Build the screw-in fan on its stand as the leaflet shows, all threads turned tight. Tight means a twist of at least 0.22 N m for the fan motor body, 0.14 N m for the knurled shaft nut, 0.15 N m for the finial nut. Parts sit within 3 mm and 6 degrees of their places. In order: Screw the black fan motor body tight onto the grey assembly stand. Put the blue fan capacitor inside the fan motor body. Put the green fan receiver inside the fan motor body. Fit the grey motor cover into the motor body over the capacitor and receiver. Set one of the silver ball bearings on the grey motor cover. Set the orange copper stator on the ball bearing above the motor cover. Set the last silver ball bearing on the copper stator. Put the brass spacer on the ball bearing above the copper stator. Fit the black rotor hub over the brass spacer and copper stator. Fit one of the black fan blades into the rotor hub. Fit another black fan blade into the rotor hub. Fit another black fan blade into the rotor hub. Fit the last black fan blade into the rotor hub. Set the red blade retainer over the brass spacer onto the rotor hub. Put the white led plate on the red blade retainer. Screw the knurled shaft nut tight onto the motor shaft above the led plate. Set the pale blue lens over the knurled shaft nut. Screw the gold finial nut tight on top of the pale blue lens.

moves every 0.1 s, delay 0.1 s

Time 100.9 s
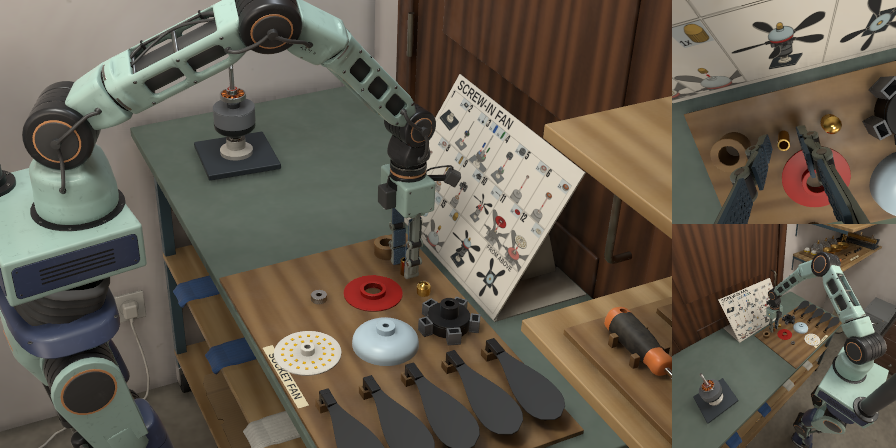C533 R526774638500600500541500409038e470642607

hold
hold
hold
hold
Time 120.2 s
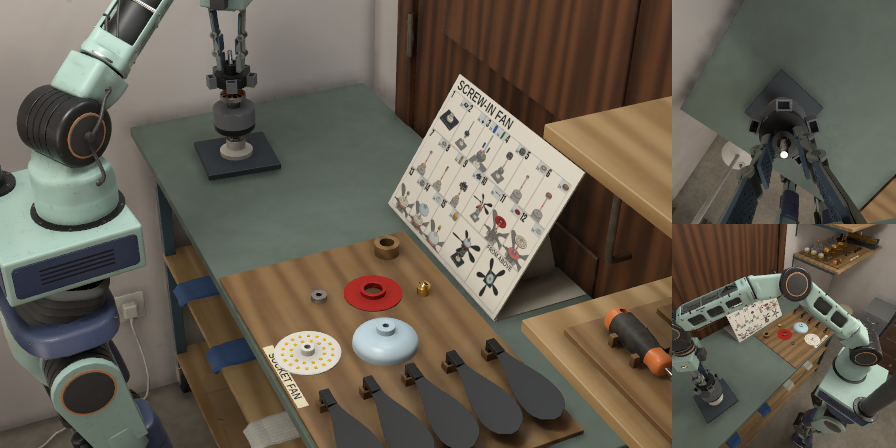C533 R440724751500600500596501473029e433634665

R501501499
hold
R502499500
R502499501
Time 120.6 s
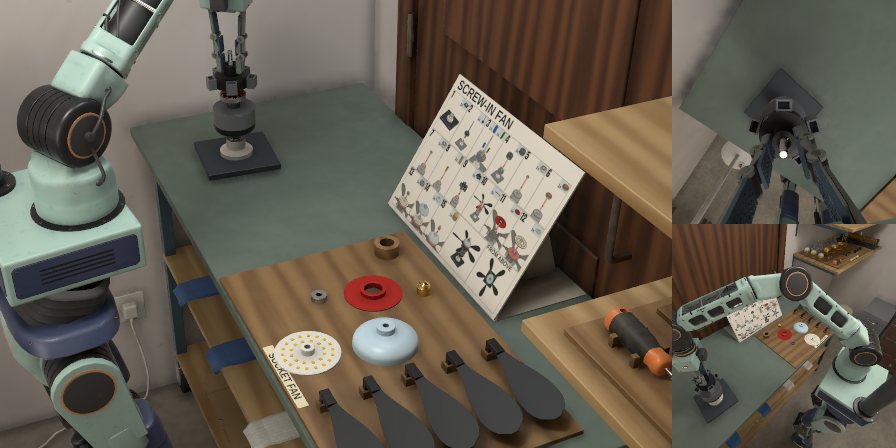C533 R440725750499600500596501473029e433634665

R501500501
R500500502
R499500502
R498500501
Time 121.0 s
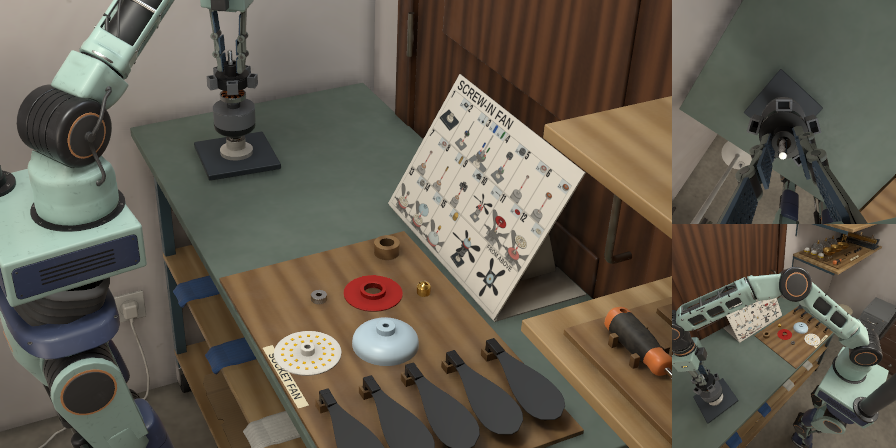C533 R440725751499600500596501473029e433635665

R498500500
R498499499
R500500499
R501502499
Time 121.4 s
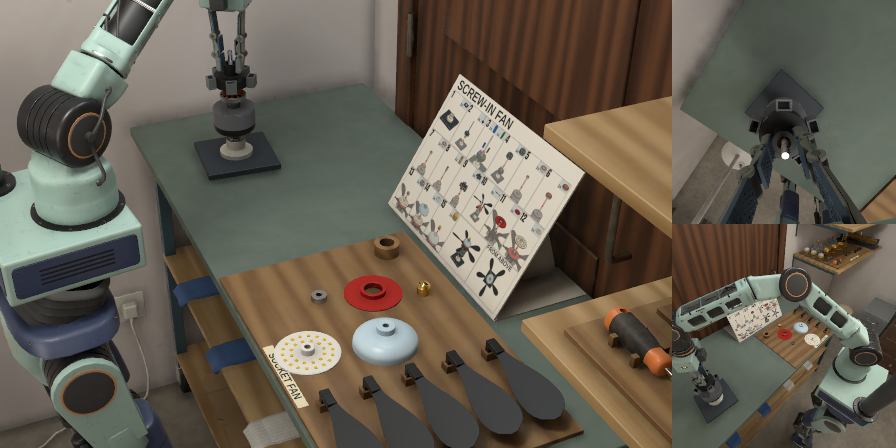C533 R439725751500600500596501473029e432634665

R501504499
R501505500
R500505500
R500505500
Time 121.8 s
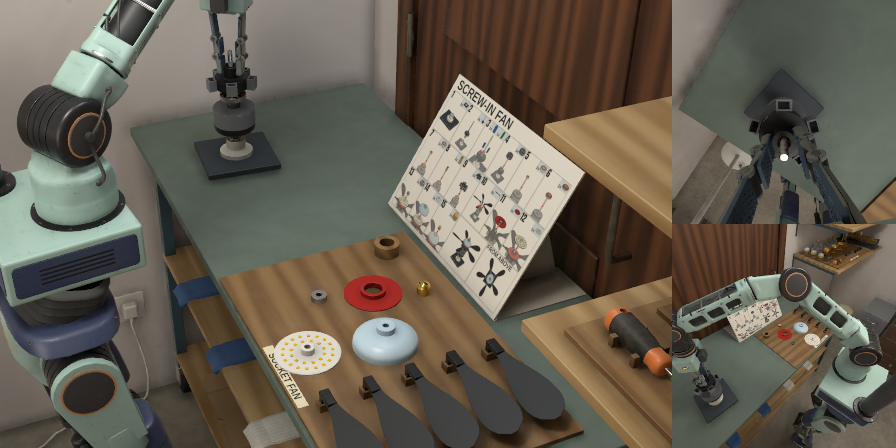C533 R440726751499600500596501473029e433635665

R500505500
R500505500
R500505500
R500504500
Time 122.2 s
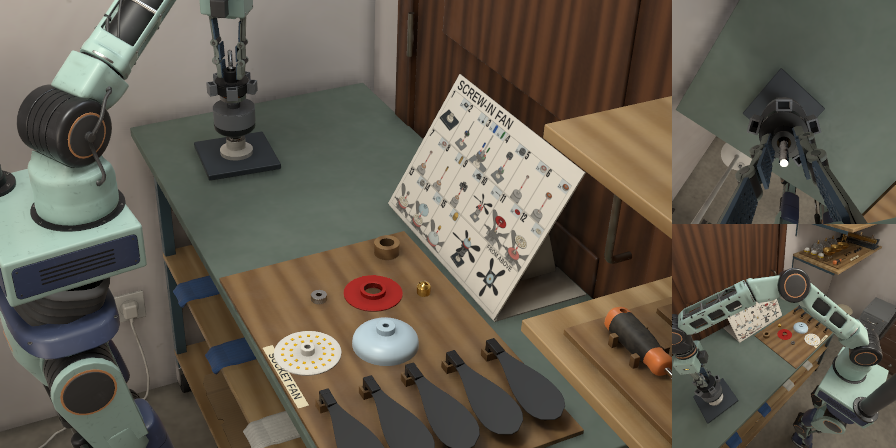C533 R440729751499600500596501473029e433636666

R500505500
R500505500
R500505500
R500504500
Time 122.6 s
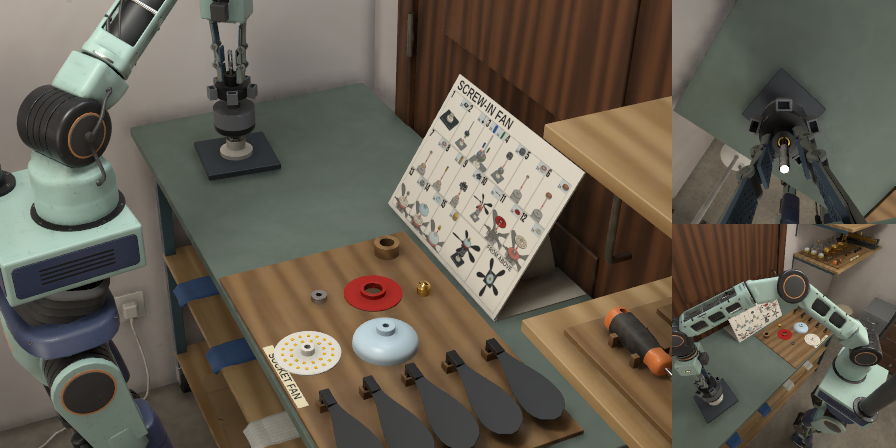C533 R440731751499600500596501473029e433636666

R500505500
R500505500
hold
hold
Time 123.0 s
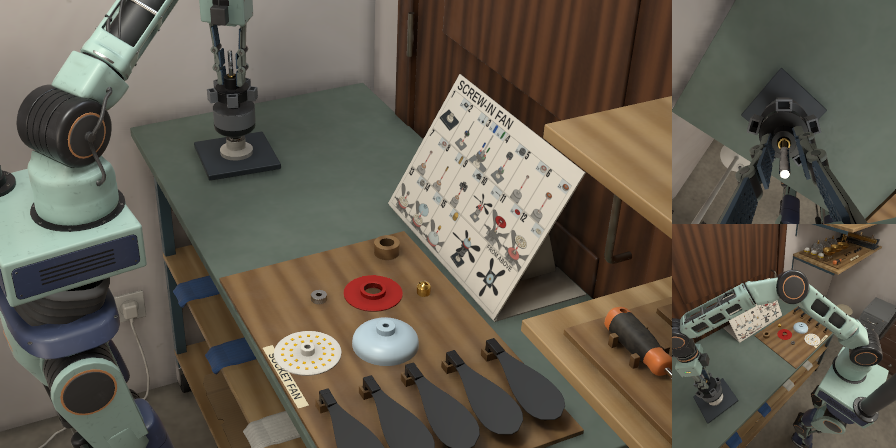C533 R440732751500600501596501473029e434637667

R500500501
hold
hold
hold
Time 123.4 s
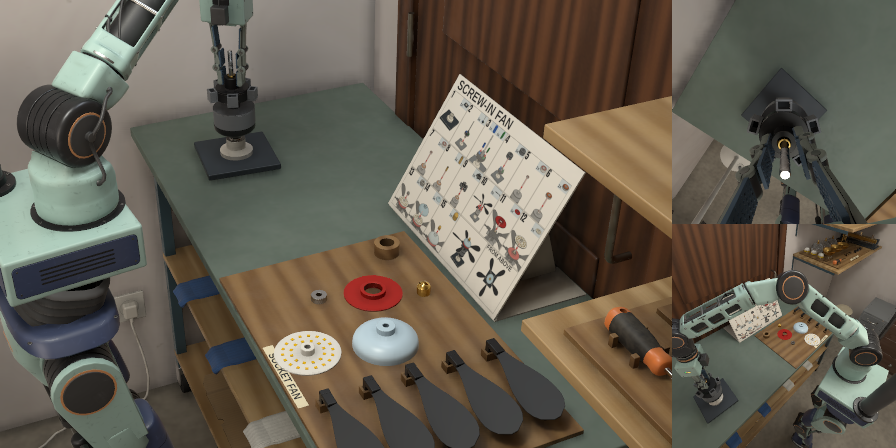C533 R440732751499600500596501473029e433637667

R500500500500500500515
hold
hold
hold
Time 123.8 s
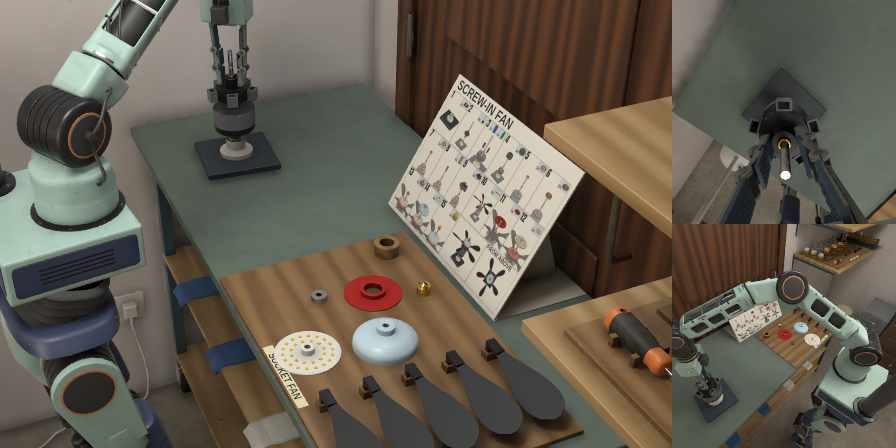C533 R439733751499600500596501473038e433637667

hold
R500496499
R500489499
R500477499
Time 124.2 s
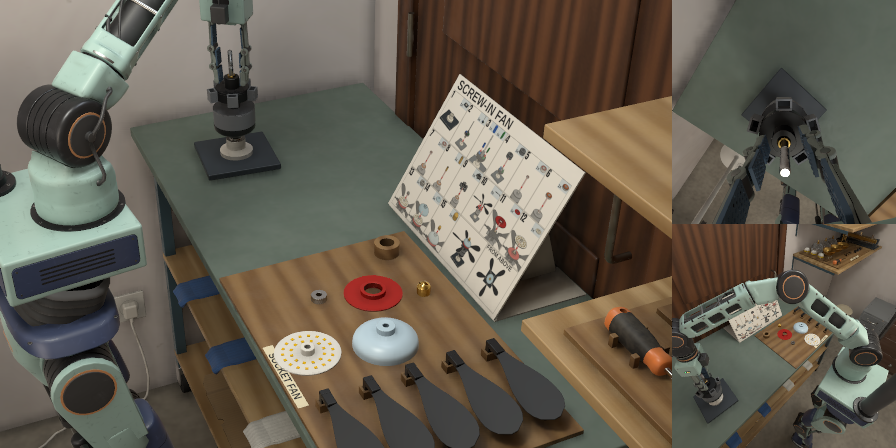C533 R439731751499600500596501473044e433637667

R501465500
R502457498
R503455494
R511463483500498500500
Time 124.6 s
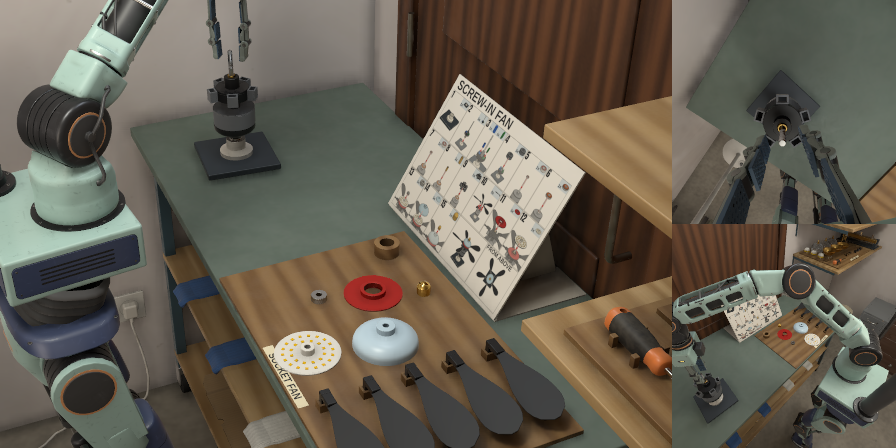C533 R440715750500600501596501473044e431632664

R521473469500496500500
R529489458499495500500
R533504452499495501500e515482462
R534514451499495501500e516485462
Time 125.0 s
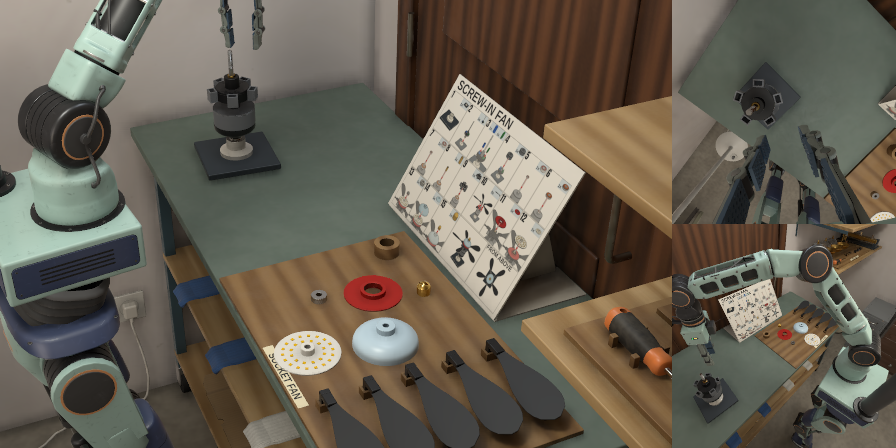C533 R450706735500600501598500479044e433622652

R535516450499495500500e512487464
R534515449499494500500
R534515449500494500500
R534515450500495500500
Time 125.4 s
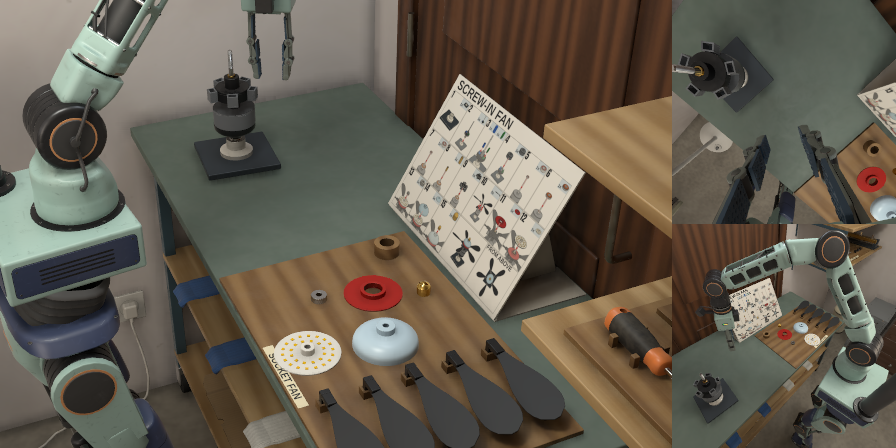C533 R465713713500600501599500488044e438616635

R534515451499495500500
R534516450499494500500
R534515450499494500500e509500472
R534515450499495500500e511502472
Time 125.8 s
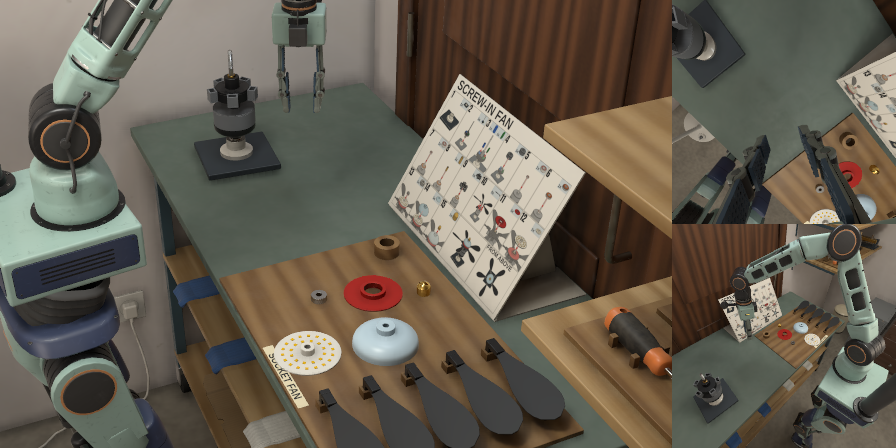C533 R481720691500600501600500496044e441613622

R534515451500495500500
R534515450500494500500
R535515449499494500500
R535516449499495500500
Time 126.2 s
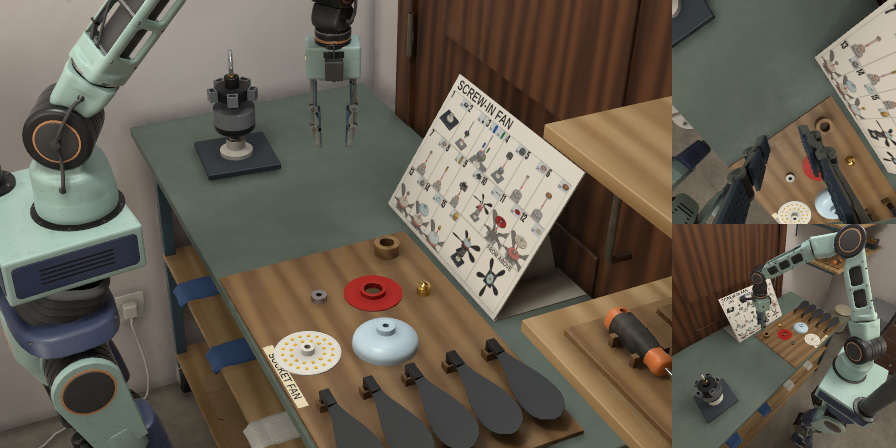C533 R496727668500600501600500505044e445614610

R535516450500495499500
R534515451500494499500
R534514450500494500500
R534515450500495500500e515517474
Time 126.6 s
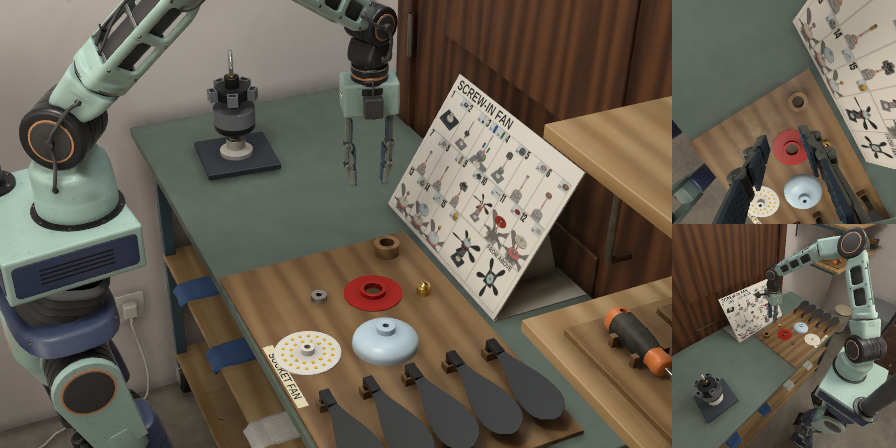C533 R511734646500600501599500514044e451618599

R535516450499495499500e515519474
R535515450499494499500
R534515451500494500500
R534515450500495500500
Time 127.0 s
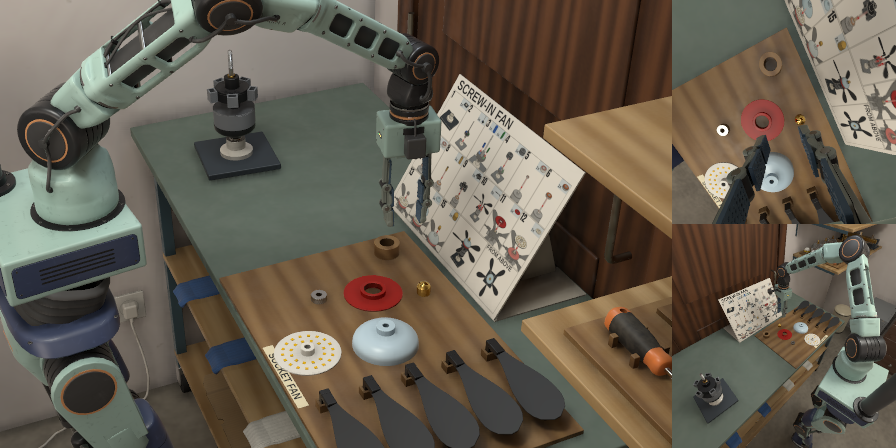C533 R526740624500600500597500522044e457627588

R535515450500495499500
R535515451500494499500
R535516450500494499500
R535516450500495499500
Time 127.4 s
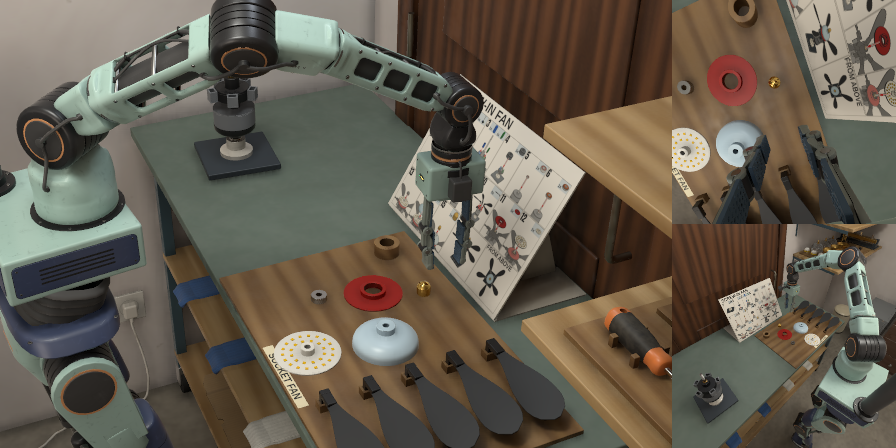C533 R542747601500600501595500531044e464639579

R535515452500495499500
R532518456499495499500
R526522463499495499500
R517523477
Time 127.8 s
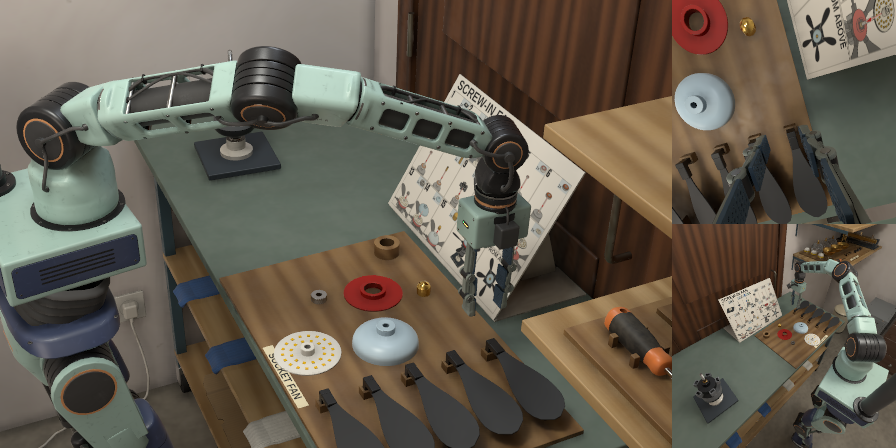C533 R555755580500600501593500538044e471657574

R508520492
R502513501
hold
hold
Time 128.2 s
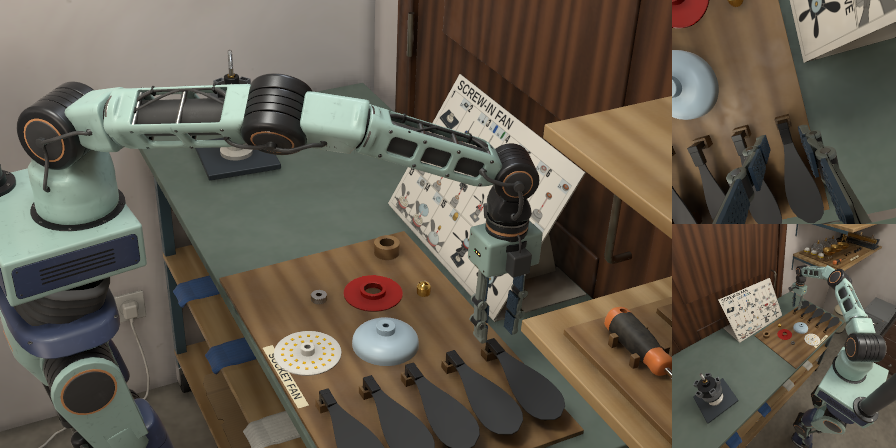C533 R558763576500600501592500539044e474667575

R501499500
hold
R500500500500500500487
R500505500
R500513500
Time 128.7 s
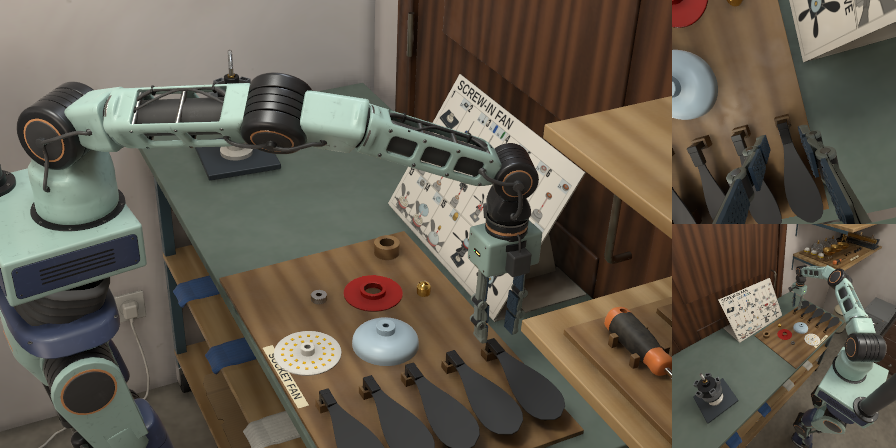C533 R559762576500600500592499539042e474667575

R501518501
R501518501e502514499
R500512500
hold
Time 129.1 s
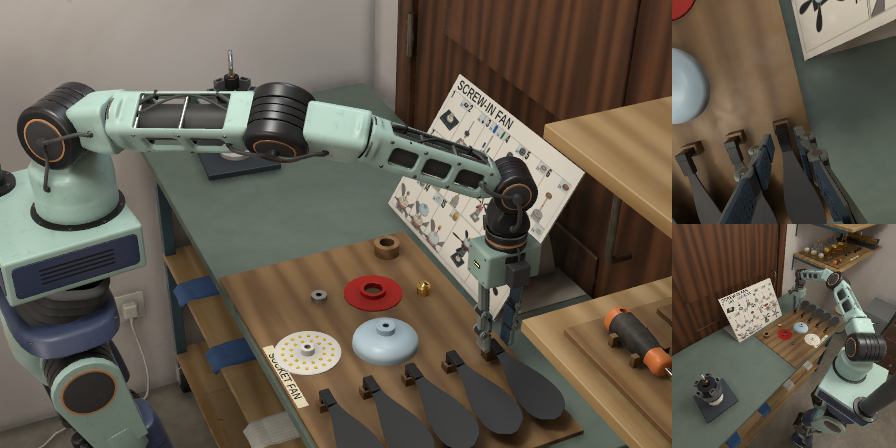C533 R559769576500600501592499539031e475671575

R500500500
hold
R500500500500499500469
hold
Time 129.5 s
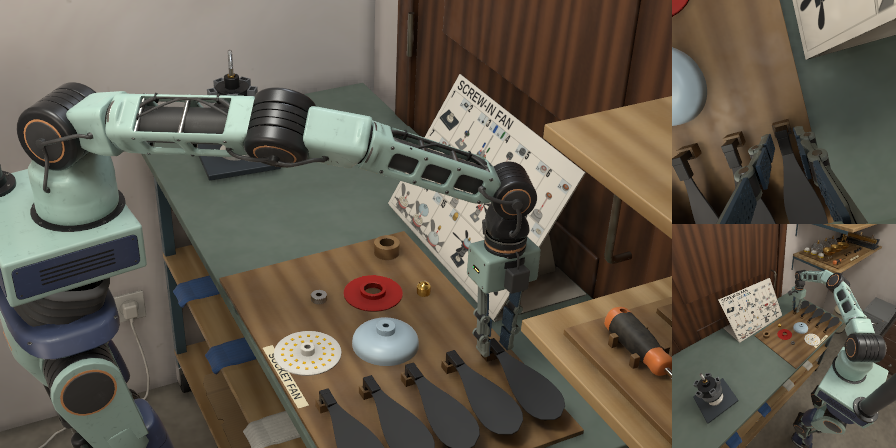C533 R559770576501600500592499539031e475672575

hold
hold
hold
hold
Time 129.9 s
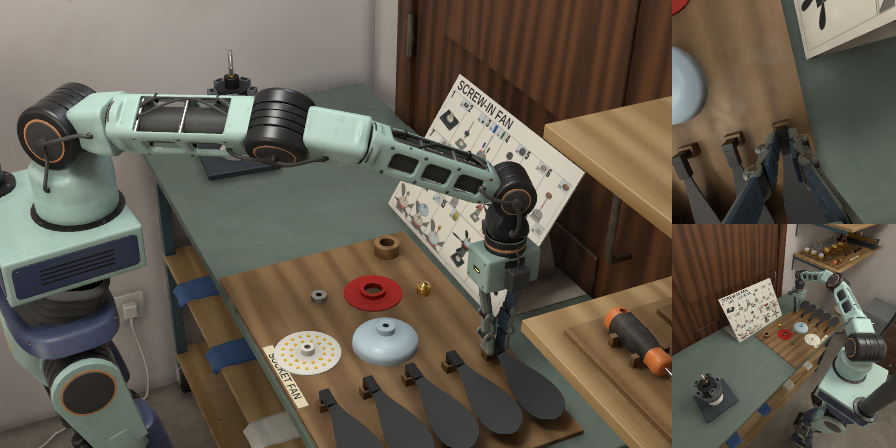C533 R559770576501600500592499540015e475672575

hold
hold
R500492500
R500482500
R498468502500501500500
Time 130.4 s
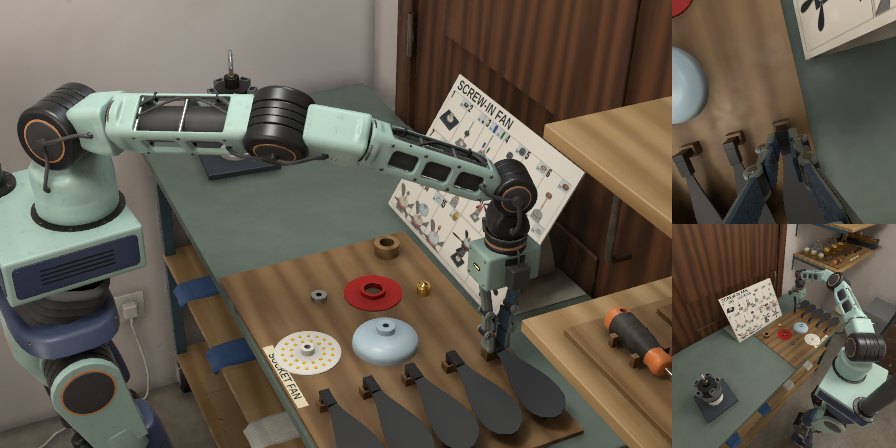C533 R559768576501600500592499540015e475671575

R495460506
R486461518500501500500
R476466531500502500500
R468477541500502501500
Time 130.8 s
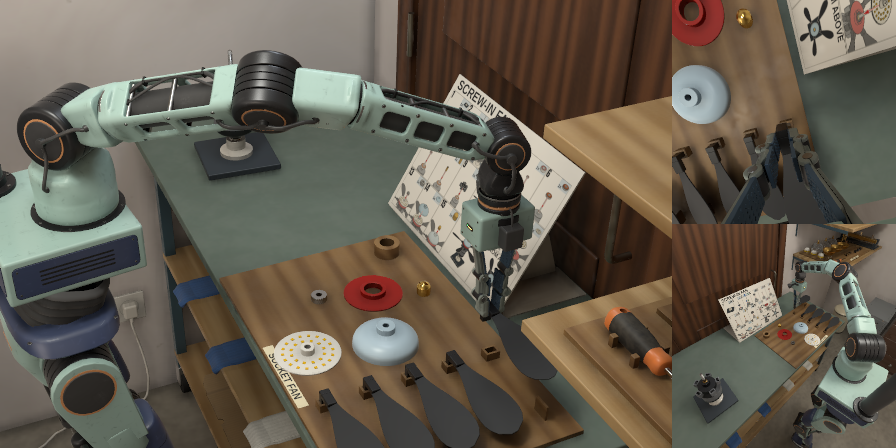C533 R555752582502600500592498538015e471658574

R464486547500502501500e484463506
R463491550500503501500
R462490551501503501500
R463490551501503501500
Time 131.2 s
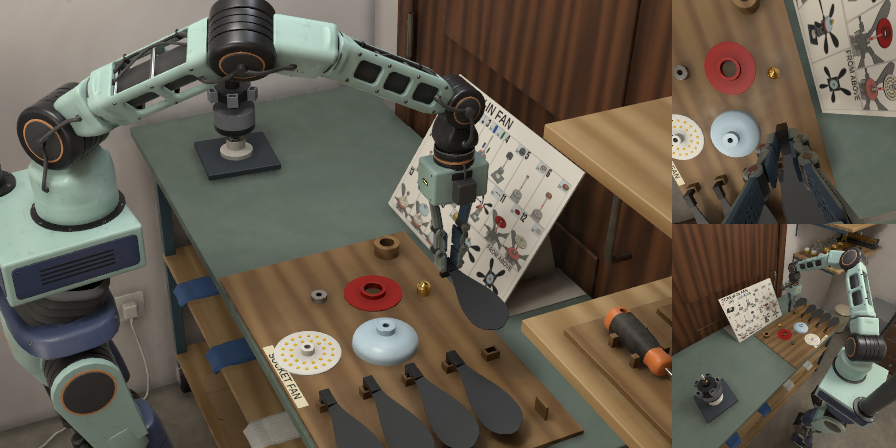C533 R539745603501600500594499535015e463639577

R462490551501503501500
R462490551500503501500
R462490551500503501500
R463490550500503501500e489483521
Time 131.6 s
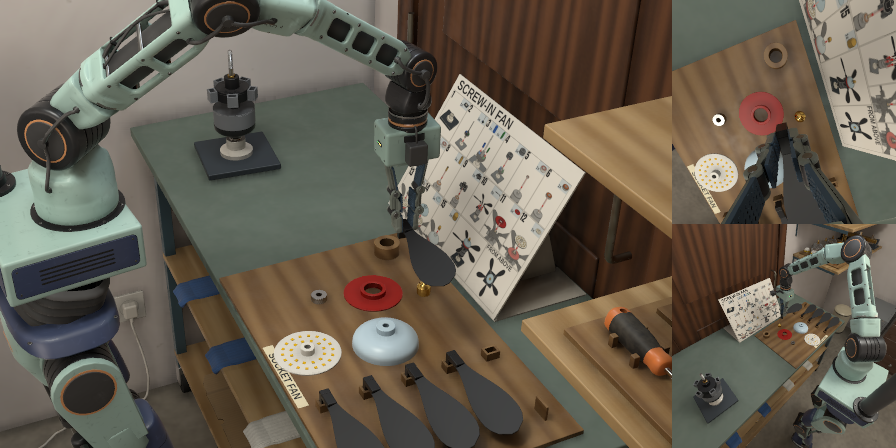C533 R522741626501600500595499530015e457627586

R463490551501503500500
R462490551501503500500
R463490550500502501500
R463490551500502501500
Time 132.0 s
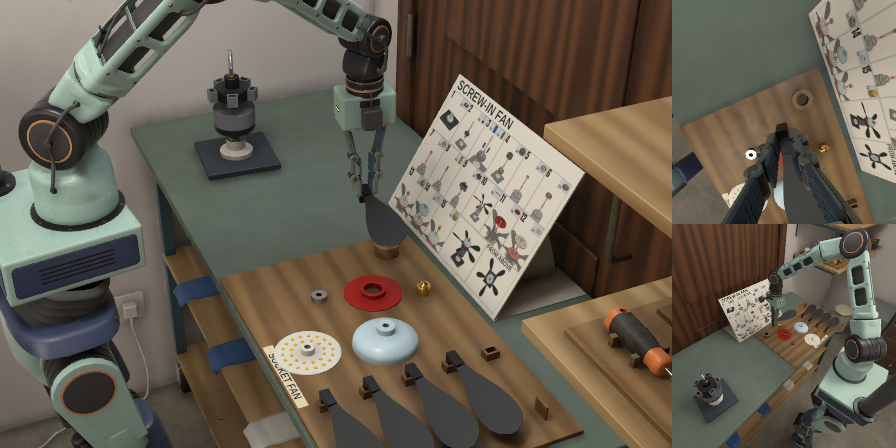C533 R506736649501600501597499526015e451619597

R463490550500503501500
R463490551500503500500
R463490551500503500500e493496524
R463490551501503500500
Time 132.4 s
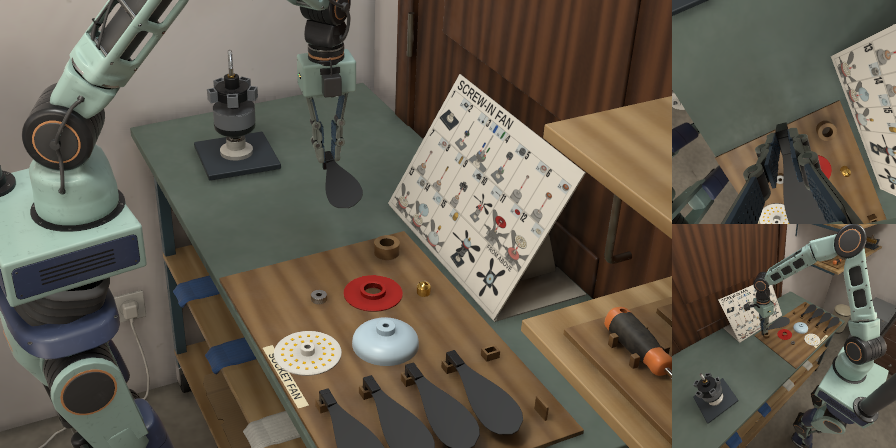C533 R489732671501600500598499522015e446615609

R463490551501503501500
R462489551501503501500
R464490550500502500500
R464490550500502500500
